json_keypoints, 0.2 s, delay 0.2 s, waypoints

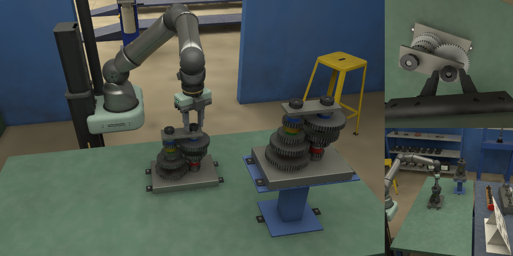R 305 -475 218, 0 0 -100, 93 37 0, 42. Base. Camera 170 -1362 797, 12 83 -55, 99 -16 -2
{"arm": {"points": [305.6, -474.9, 337.8, 276.7, -486.6, 217.9, 334.0, -463.8, 217.7]}, "base": [0.0, 0.0, 0.000]}

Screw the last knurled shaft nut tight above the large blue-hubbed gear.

{"arm": {"points": [305.4, -474.5, 337.6, 293.9, -503.5, 217.7, 316.7, -446.2, 217.5]}, "base": [0.4, -0.1, 0.000]}
